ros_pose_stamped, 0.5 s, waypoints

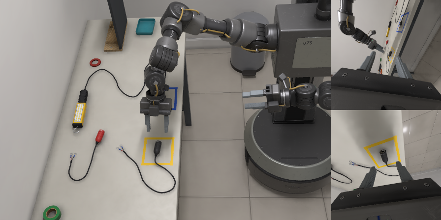R 500 -651 99, 37 -3 -93, 10 100 0, 57. L 413 -318 146, -6 -99 -16, -3 16 -99, 57. Camera 1454 -429 1348, -64 -12 -76, -6 99 -10
right_pose: {position: {x: 0.5001, y: -0.6511, z: 0.0985}, orientation: {x: 0.048, y: 0.981, z: -0.008, w: 0.187}}
right_gripper: {position: 0.0568}
left_pose: {position: {x: 0.4126, y: -0.3182, z: 0.1464}, orientation: {x: -0.006, y: -0.760, z: 0.649, w: 0.034}}
left_gripper: {position: 0.0566}

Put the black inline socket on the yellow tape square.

right_pose: {position: {x: 0.4969, y: -0.6509, z: 0.1186}, orientation: {x: 0.044, y: 0.981, z: -0.007, w: 0.187}}
left_pose: {position: {x: 0.4123, y: -0.3191, z: 0.1461}, orientation: {x: -0.003, y: -0.762, z: 0.647, w: 0.032}}
